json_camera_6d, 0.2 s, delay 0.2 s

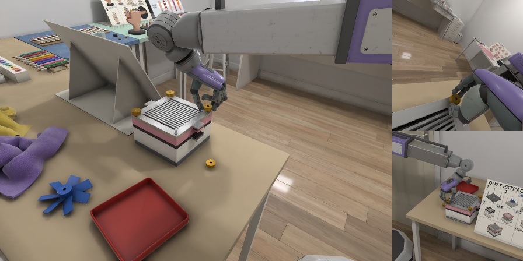R 33 -71 678, -4 81 58, 99 -5 14, 20, tips 15 29 122, 24 64 123, 6 65 123, -9 31 78, -18 32 70. Base. Camera 1216, 5 -81 -58
{"arm": {"position": [0.033, -0.071, 0.678], "rotation": [-0.145, -0.584, 0.799, 0.989, -0.052, 0.142], "gripper": 0.020, "thumb": [0.015, 0.029, 0.122], "index": [0.024, 0.064, 0.123], "middle": [0.006, 0.065, 0.123], "ring": [-0.009, 0.031, 0.078], "little": [-0.018, 0.032, 0.070]}, "base": [0.000, 0.000, 0.000]}

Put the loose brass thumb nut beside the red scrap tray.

{"arm": {"position": [0.034, -0.071, 0.678], "rotation": [-0.634, -0.469, 0.614, 0.772, -0.340, 0.537], "gripper": 0.003, "thumb": [0.016, 0.043, 0.117], "index": [0.022, 0.056, 0.122], "middle": [0.006, 0.057, 0.121], "ring": [-0.009, 0.029, 0.072], "little": [-0.015, 0.031, 0.063]}, "base": [0.000, 0.000, 0.000]}
